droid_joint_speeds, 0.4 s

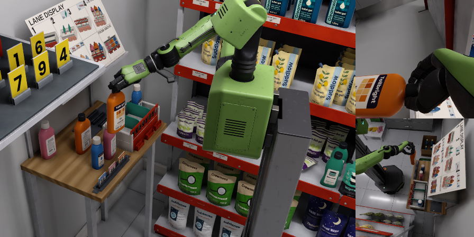R joints -22 100 133 -16 45, 486 -254 1260, 68 -9 -73, 42 86 29, 26, tips 15 25 124, 24 65 125, 7 68 125, -10 43 56. Torso joints 908. Base. Camera 57 1075 2125, 12 -81 -58, -98 -19 7

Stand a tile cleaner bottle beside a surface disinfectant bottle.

[-0.01, 0.01, -0.01, 0.01, 0.00, 0.88, 0.000, 0.000, 0.000, 0.000, 0.000, 0.000, 0.000, 0.000, 0.000, 0.000, 0.000, 0.000, -0.042, 0.000, 0.000, 0.000]
